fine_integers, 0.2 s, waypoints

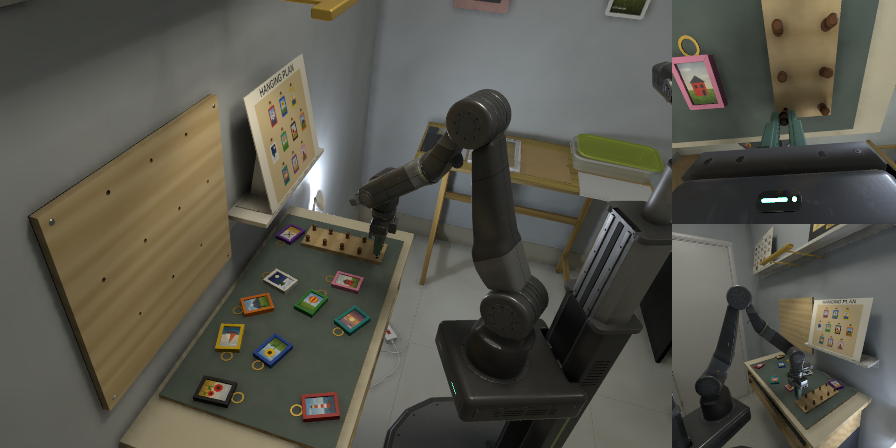R 309 -348 63, 0 -1 -100, -38 -92 1, 11. Base. Camera 574 741 953, -10 -80 -59, -100 8 6
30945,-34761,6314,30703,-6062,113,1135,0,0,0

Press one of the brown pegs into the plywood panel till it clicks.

32719,-32646,9536,30203,-5097,401,0,0,0,0
